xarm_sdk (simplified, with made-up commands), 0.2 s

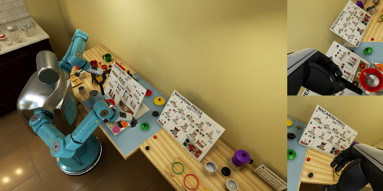R 599 -287 325, 0 0 -100, 99 17 0, 44, tips 15 17 124, 24 76 125, 6 76 125. L 406 29 361, 1 -1 -100, -99 -17 -1, 10, tips 16 -35 125, 24 -61 125, 7 -59 125. Base. Camera 695 -840 1199, 0 67 -75, 100 -1 0
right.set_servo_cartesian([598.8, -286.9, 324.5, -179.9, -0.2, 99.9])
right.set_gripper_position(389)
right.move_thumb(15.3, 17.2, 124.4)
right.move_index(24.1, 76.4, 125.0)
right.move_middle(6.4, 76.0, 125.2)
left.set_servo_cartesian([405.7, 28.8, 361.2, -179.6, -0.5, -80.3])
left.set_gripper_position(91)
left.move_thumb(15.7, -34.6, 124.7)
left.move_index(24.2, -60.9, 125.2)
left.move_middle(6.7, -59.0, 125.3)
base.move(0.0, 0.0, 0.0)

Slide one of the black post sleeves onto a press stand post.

right.set_servo_cartesian([599.3, -286.8, 324.2, -179.9, -0.2, 99.9])
right.set_gripper_position(391)
right.move_thumb(15.4, 17.8, 124.7)
right.move_index(24.1, 76.6, 125.1)
right.move_middle(6.4, 75.9, 125.0)
left.set_servo_cartesian([405.7, 29.7, 348.2, -179.5, -0.8, -80.3])
left.set_gripper_position(0)
left.move_thumb(16.3, -41.4, 122.7)
left.move_index(22.9, -58.2, 124.5)
left.move_middle(6.5, -55.5, 123.8)
base.move(-0.1, 0.1, 0.0)
